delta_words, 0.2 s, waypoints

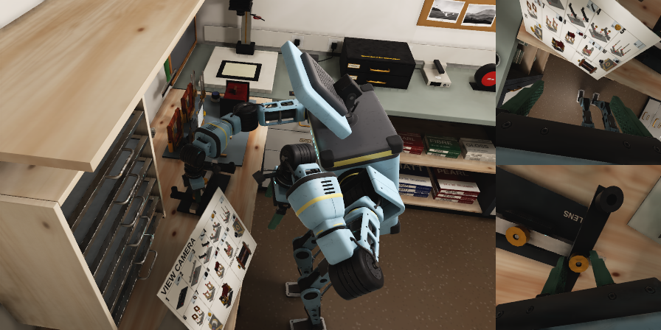R -167 1082 988, 0 100 0, 37 0 -93, 37. L 94 822 705, -26 97 -1, -4 0 100, 110. Base. Camera 1175, 2 68 73, 100 -3 0

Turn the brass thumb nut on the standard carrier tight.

R right 0 close 6 L right 0 B500500500
